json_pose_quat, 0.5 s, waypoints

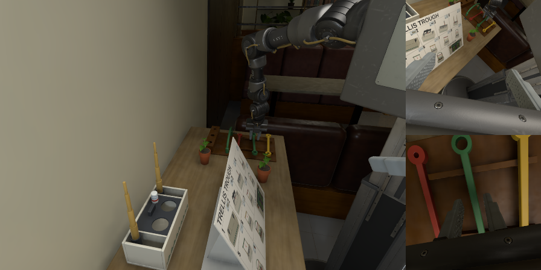R -90 -664 53, -18 -21 -96, -74 67 0, 31. L 359 52 517, -36 -76 -54, -93 26 25, 110. Camera 768 121 695, -48 -73 -49, -84 54 0
{"right": {"position": [-0.090, -0.664, 0.053], "rotation": [0.128, 0.403, -0.904, 0.059], "gripper": 0.031}, "left": {"position": [0.359, 0.052, 0.517], "rotation": [0.438, 0.577, -0.662, 0.190], "gripper": 0.110}}

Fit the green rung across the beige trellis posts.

{"right": {"position": [-0.095, -0.670, 0.022], "rotation": [0.129, 0.402, -0.904, 0.059]}, "left": {"rotation": [0.438, 0.578, -0.662, 0.190]}}
